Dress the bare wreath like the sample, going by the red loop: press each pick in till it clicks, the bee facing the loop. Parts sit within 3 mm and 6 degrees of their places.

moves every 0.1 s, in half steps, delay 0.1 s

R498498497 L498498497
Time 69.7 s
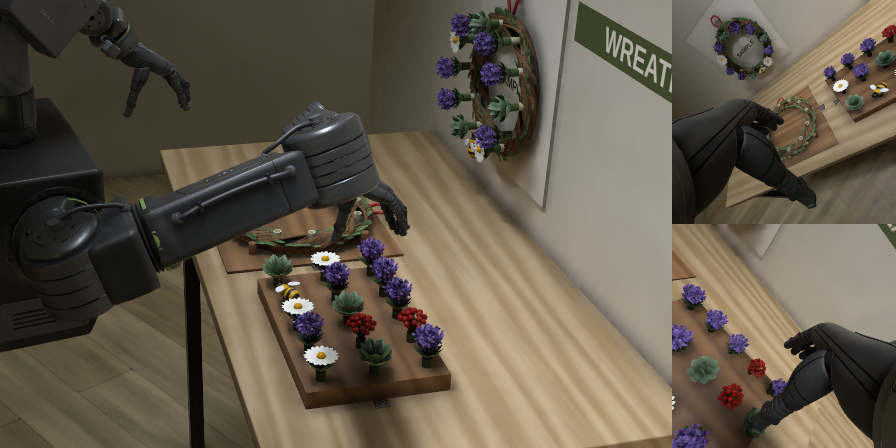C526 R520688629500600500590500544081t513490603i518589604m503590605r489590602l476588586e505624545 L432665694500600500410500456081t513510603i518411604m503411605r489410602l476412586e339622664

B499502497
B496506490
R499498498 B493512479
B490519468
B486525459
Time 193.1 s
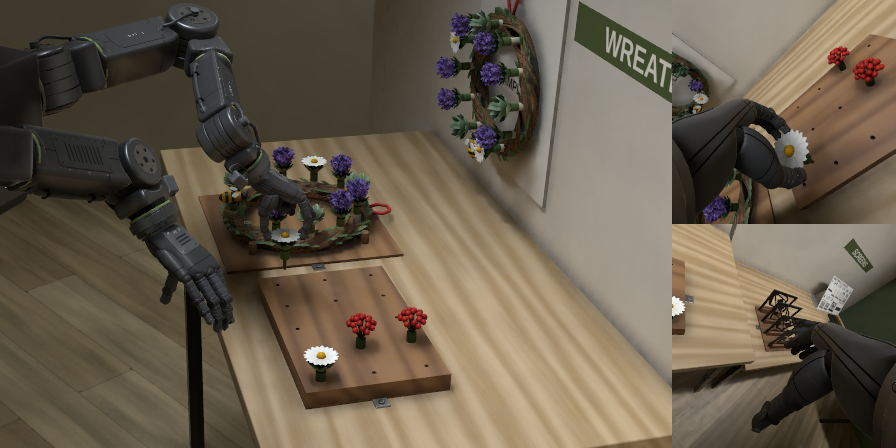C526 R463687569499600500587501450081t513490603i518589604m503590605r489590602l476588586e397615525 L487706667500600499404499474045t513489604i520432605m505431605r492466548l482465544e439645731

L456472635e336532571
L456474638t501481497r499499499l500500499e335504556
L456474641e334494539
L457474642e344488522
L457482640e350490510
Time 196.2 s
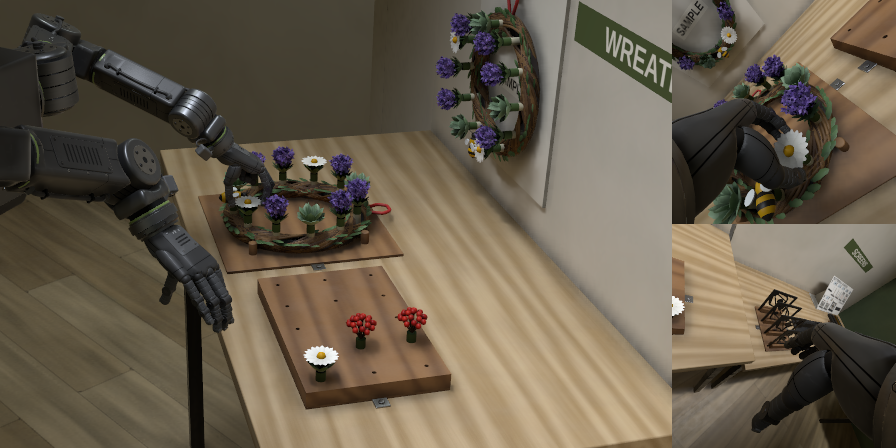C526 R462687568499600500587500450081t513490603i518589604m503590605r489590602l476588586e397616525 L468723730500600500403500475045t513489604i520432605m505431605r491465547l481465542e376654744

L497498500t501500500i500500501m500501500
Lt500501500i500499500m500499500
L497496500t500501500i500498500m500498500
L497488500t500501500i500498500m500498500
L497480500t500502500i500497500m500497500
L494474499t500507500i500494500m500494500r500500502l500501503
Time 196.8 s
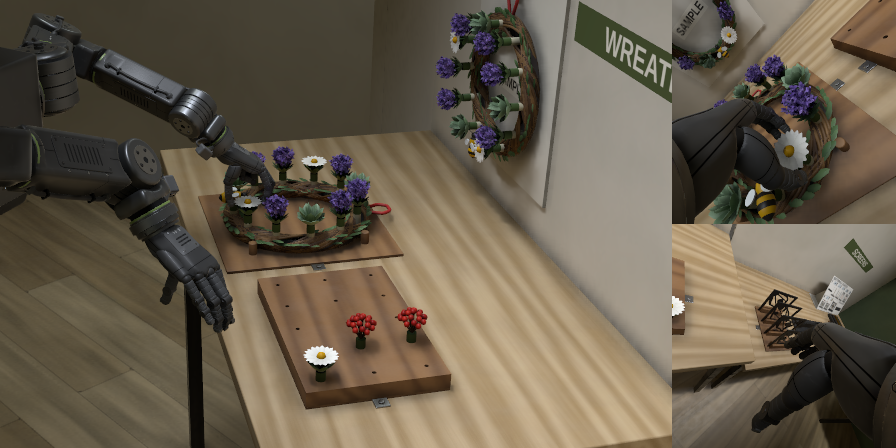C526 R463688568499600500587501450081t513490603i518589604m503590605r489590602l476588586e397616525 L468723730500600499403500475050t513492604i520429605m505429605r491465547l481465542e376654745

L490472497t500506500i500495500m500495500r500501503
L478476494m500497500r500501506l501502505
L464484492t500501500l500500503
L454496489r500500502l500500502
L454504489r500500502l500500501e470480493
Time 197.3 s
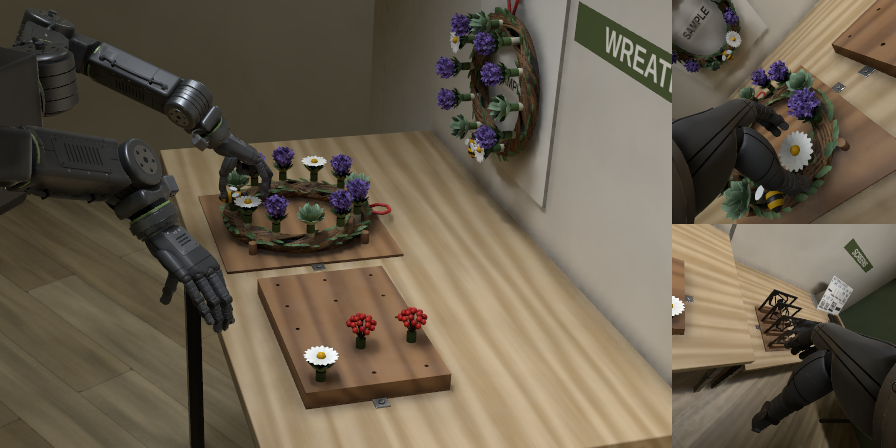C526 R463688568499600500587501450081t513490603i518589604m503590605r489590602l476588586e397616525 L465718729500600500403500475062t513498604i520424606m505424605r491466552l482467547e373651744

L466514491l501500501e483478498
L478522494e498482501
L490526497r500500501l500500501e512490503
L494530499r500500501l500500501e518496504
L494530499i500501500m500501501
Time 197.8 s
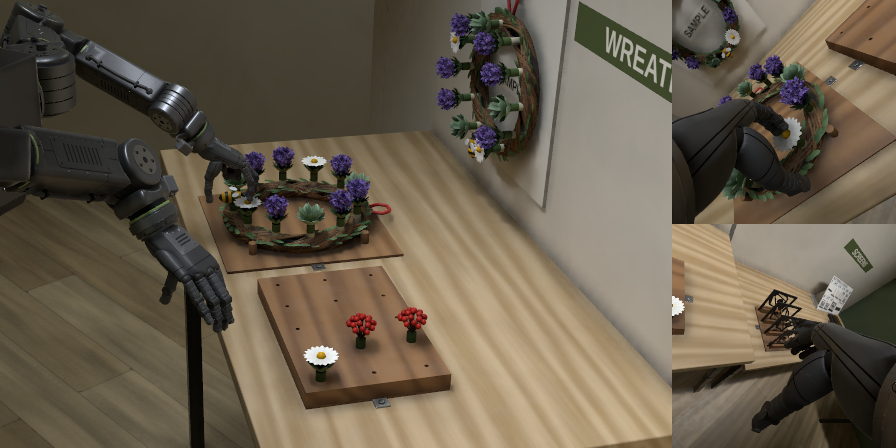C526 R462687568499600500587500450081t513490603i518589604m503590605r489590602l476588586e397616525 L459720728501600500403501475062t513498605i520423605m505423604r491466554l482466549e369648743

hold
Lm501503502
Li500504501m501504503l501501500
Li500505501m501505503
Ll500501501
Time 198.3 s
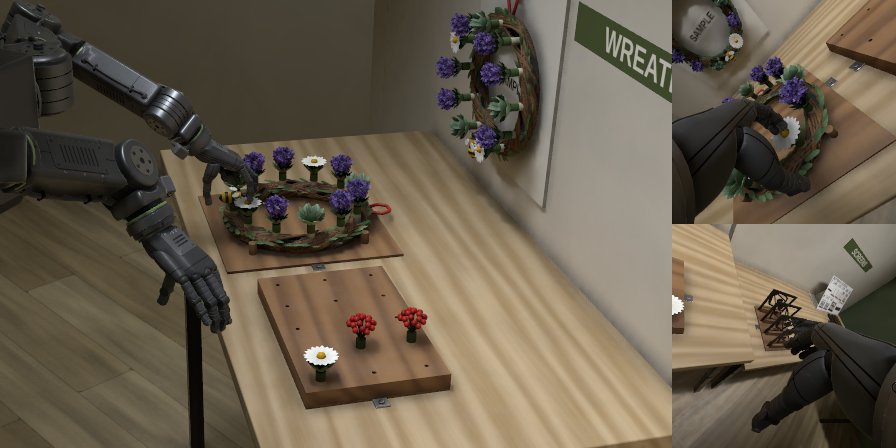C526 R462687568500600500587500450081t513490603i518589604m503590605r489590602l476588586e397616525 L459721728504600501403504475064t513498605i520421605m505421604r491466555l482467549e369649743

L500518503i500505500m501506503l500500501
L500504503i500506500
L502478499497502510500m501506503
L505446494497510510500m501506503
L516418478499518506500i500499500
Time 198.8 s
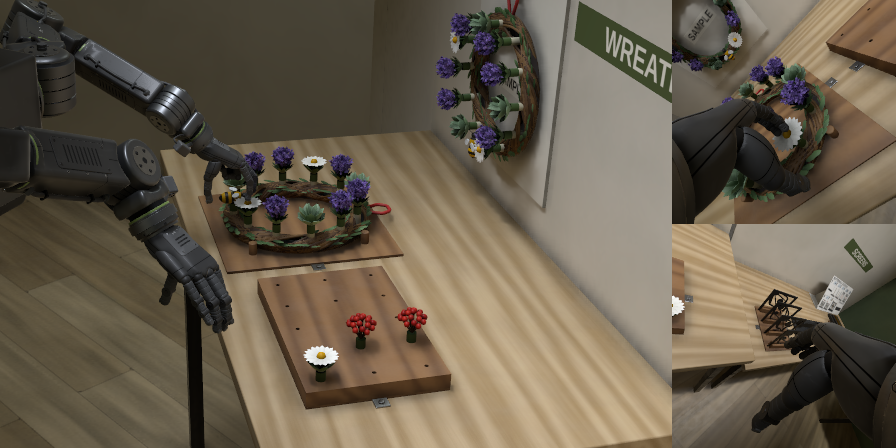C526 R463688568499600500587501450081t513490603i518589604m503590605r489590602l476588586e397616525 L459719728502600500403502475059t513498605i520427605m506425606r491466555l482467550e369647743

L531404454500524503500i500497500m499499499e534440505
L547412430501526502500m499497498e553466510
L561430414500524500500
L571448404498522501500i500499500m500498499
L576462401498520501500
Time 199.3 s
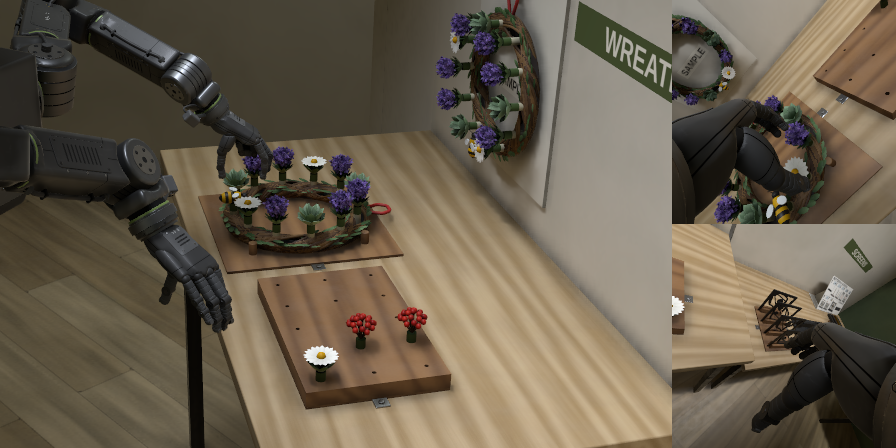C526 R462687568499600500587500450081t513490603i518589604m503590605r489590602l476588586e397616525 L468703717500600500400500491061t513498605i520424605m505425605r491466555l482467550e377637745

L578472397500518500500
L576478395499516498500
L572484399499514498500
L564490409499512498500
L554494425499510498500
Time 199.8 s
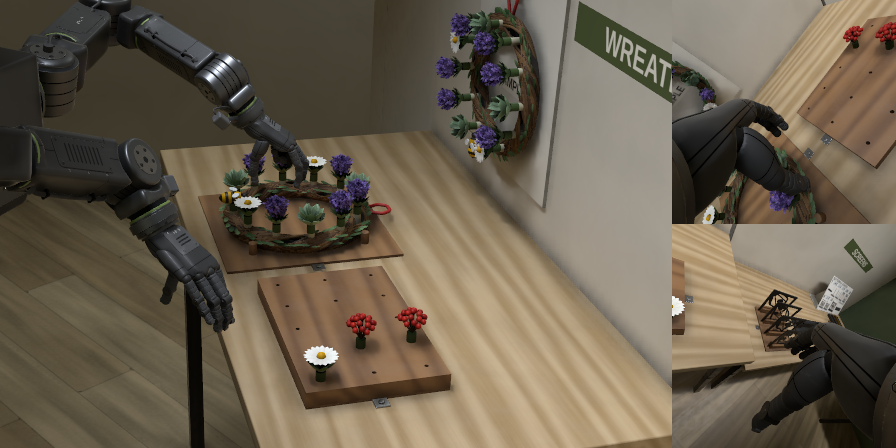C526 R463687568499600500587500450081t513490603i518589604m503590605r489590602l476588586e397616525 L483698699499600500400499502061t513498605i520424605m505424605r491466555l482467550e401640746

L540496443
L525496464500504497500
L512498479
L503498490
hold
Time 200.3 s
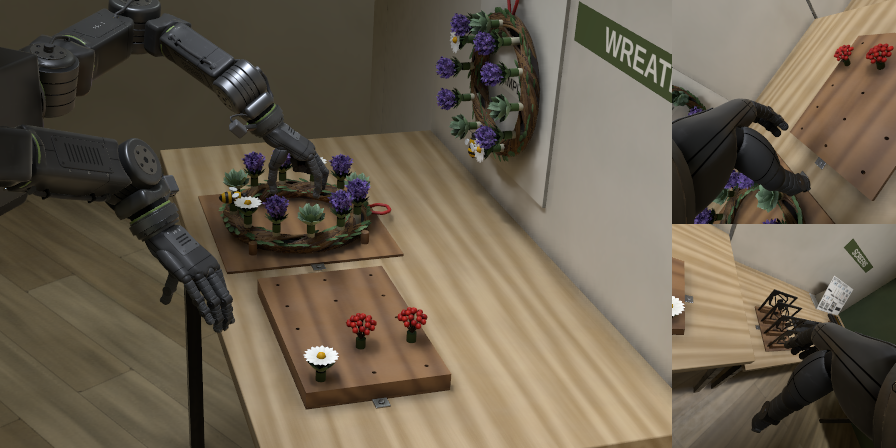C526 R463687568499600500587500450081t513490603i518589604m503590605r489590602l476588586e397616525 L491698688500600500400500506061t513498605i520424605m505424605r491466555l482467550e415642743

hold
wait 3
L497500502
hold
hold
L497498500
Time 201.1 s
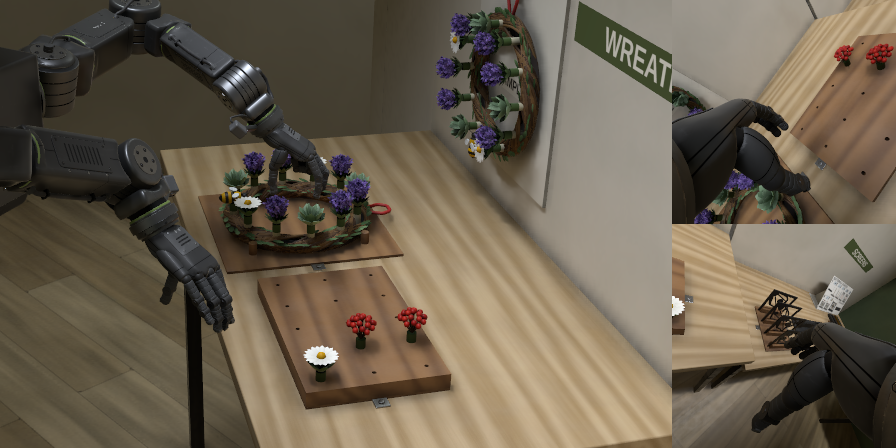C526 R463687568499600500587501450081t513490603i518589604m503590605r489590602l476588586e397616525 L491698688500600500400500506061t513498605i520424605m505424605r491466555l482467550e415643743

hold
hold
hold
hold
hold
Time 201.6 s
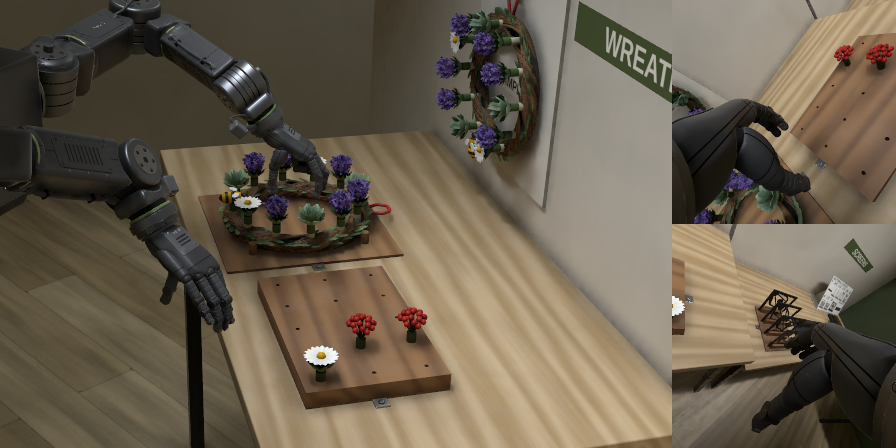C526 R463687568499600500587501450081t513490603i518589604m503590605r489590602l476588586e397616525 L491698688500600500400500506061t513498605i520424605m505424605r491466555l482467550e415642743

hold
hold
hold
hold
hold
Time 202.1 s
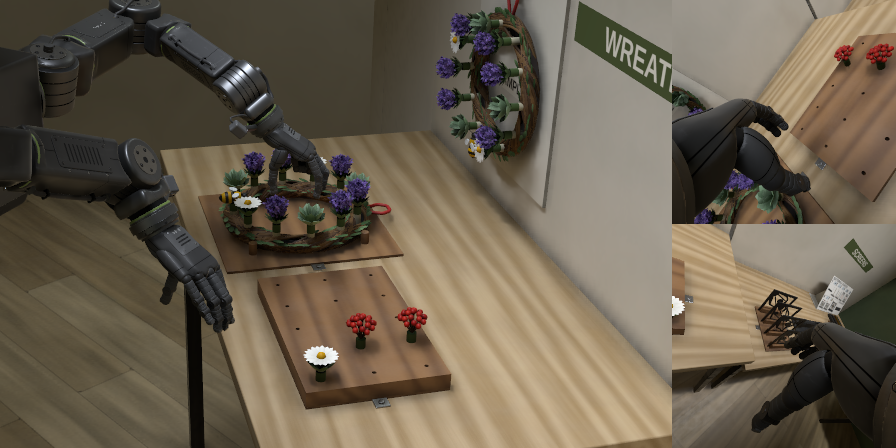C526 R463687568499600500587501450081t513490603i518589604m503590605r489590602l476588586e397616525 L491698688500600500400500506061t513498605i520424605m505424605r491466555l482467550e415642743

done
